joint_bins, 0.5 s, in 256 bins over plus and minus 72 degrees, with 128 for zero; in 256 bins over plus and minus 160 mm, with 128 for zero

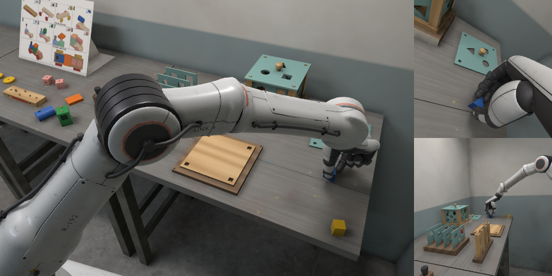R joints 50 39 77 18 39 -54, 600 -529 40, 0 1 -100, 90 -43 0, 17, tips 21 48 177, 34 86 178, 9 86 178, -14 57 94, -30 56 84. Torso joints 424. Base. Camera -77 -391 711, 71 23 -67, 28 -96 -3

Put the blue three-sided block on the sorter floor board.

128 130 129 131 125 126 0 131 155 116 126 116 123 127 116 121 128 128 123 129 129 123 128 128 128 128
